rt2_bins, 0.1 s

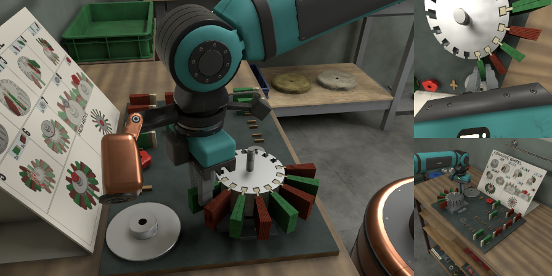R 773 263 75, 0 0 -100, -49 87 0, 13. Camera 755 647 441, 2 -82 -57, -100 -1 -1

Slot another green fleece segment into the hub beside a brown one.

0 128 128 128 127 128 128 189
